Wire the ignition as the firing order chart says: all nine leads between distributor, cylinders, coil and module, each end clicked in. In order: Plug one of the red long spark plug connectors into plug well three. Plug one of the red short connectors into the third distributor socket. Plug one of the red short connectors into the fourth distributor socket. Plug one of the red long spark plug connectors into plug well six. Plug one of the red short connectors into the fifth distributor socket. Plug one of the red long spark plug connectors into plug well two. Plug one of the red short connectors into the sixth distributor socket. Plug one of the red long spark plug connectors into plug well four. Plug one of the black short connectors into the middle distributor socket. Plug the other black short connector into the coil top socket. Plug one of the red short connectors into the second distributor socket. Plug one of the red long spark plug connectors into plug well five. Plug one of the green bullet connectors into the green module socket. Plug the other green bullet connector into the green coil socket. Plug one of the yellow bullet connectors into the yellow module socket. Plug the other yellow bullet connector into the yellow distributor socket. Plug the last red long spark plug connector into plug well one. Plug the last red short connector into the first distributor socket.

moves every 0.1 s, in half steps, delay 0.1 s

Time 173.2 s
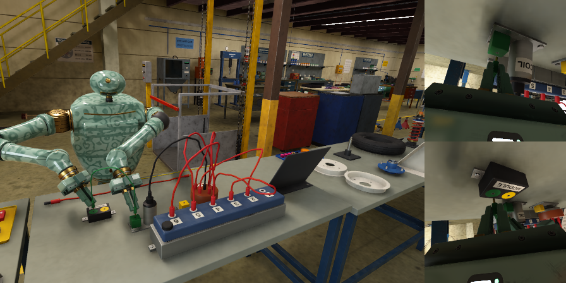C518 R396638465567571477532500595010e288589484 L440635455548569446575500566010e444571545

R500508502 L500508502
R500510500 L500512502
R500514500 L500514502
R500516502 L498514500
R498510502 L500512500
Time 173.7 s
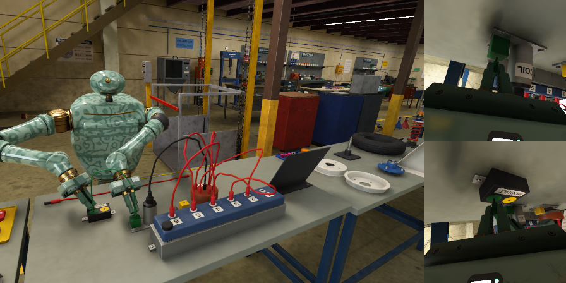C518 R396641465567571477532500595010e288591484 L440638455548569445575500566010e444572545

hold
hold
R500514500502500504500 L500514500502500502500
R502524500502500506500 L502524500504500504500
R502528500502500506500 L502530500506500504500
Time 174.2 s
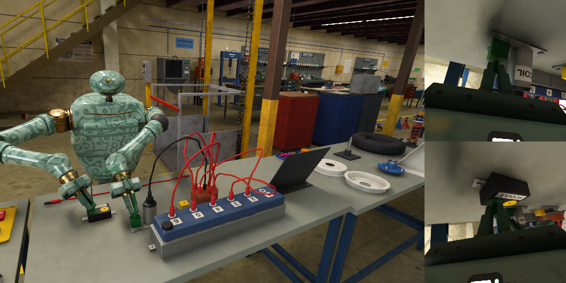C518 R396643465566571477532500595010e288591484 L440639455548569445575500566010e443574545

R502530500502500506500 L502530498506500506500
R502536500504500508500 L500536498
R502538500 L500538498
R500528500504500506500 L500528500504500504500e506518498
R500518500 L500518500504500502500e512516502
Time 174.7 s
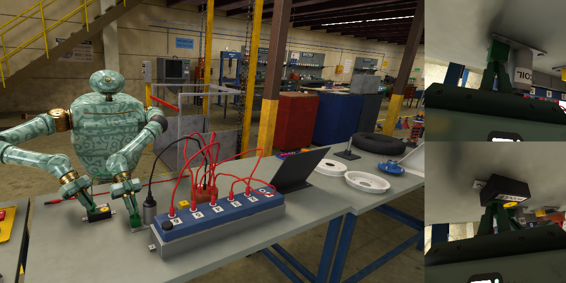C518 R396643465567571476533501594010e289592484 L440640455548569445575500566010e443576544

R500516500502498506500 L500516500
hold
R500516500502500504500
hold
R500514500 L500514500
R500506500502500502500 L500506500502500502500
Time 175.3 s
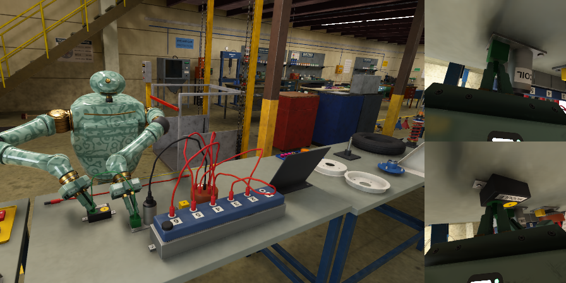C518 R396643465566571477532501595010e288592484 L440640455548569446575500566010e445577545

R500498500 L500498502500500500500
R500496502500500500500 L500496502
hold
hold
hold
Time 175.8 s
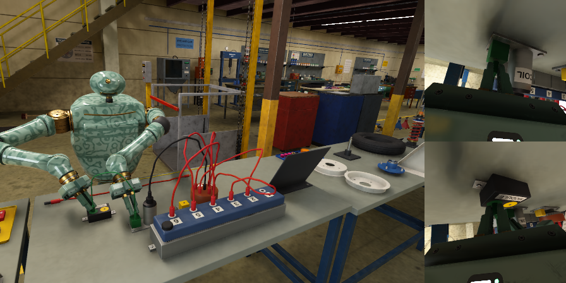C518 R396643465566571477533500595010e288592484 L440640455548569446575500566010e445576545

R500496500500500500513 L498496502500500500513
hold
R498498502 L498496502
hold
hold
